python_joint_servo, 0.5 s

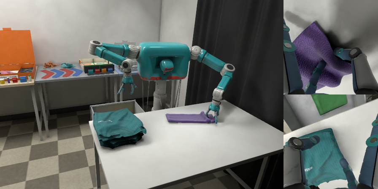R joints 71 91 -80 137 88 -72 24, 307 -338 1020, 0 1 -100, 79 61 0, 60, tips 0 -36 123, 95 0 110, 0 37 123, -93 0 111. L joints 41 59 -66 95 71 -66 -53, 409 326 814, -2 -9 -100, 11 99 -9, 27, tips 0 17 123, 95 0 110, 0 -23 123, -96 0 109. Torso joints 536. Base. Camera 1773 -472 1615, -91 15 -39, 15 99 3
right.servo_j([1.232, 1.585, -1.396, 2.388, 1.538, -1.265, 0.414])
right.gripper.move(0.060)
right.move_thumb(0.000, -0.036, 0.123)
right.move_index(0.095, 0.000, 0.110)
right.move_middle(0.000, 0.037, 0.123)
right.move_ring(-0.093, 0.000, 0.111)
left.servo_j([0.717, 1.032, -1.153, 1.660, 1.243, -1.150, -0.924])
left.gripper.move(0.027)
left.move_thumb(0.000, 0.017, 0.123)
left.move_index(0.095, 0.000, 0.110)
left.move_middle(0.000, -0.023, 0.123)
left.move_ring(-0.096, 0.000, 0.109)
torso.move(0.536)
base.move(0.000, 0.000, 0.000)

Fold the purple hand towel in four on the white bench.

right.move_thumb(0.000, -0.037, 0.123)
right.move_index(0.097, 0.000, 0.107)
right.move_ring(-0.096, 0.000, 0.108)
left.servo_j([0.715, 1.030, -1.156, 1.656, 1.239, -1.150, -0.924])
left.gripper.move(0.000)
left.move_thumb(0.000, -0.007, 0.109)
left.move_index(0.087, 0.000, 0.117)
left.move_middle(0.000, 0.005, 0.107)
left.move_ring(-0.088, 0.000, 0.115)
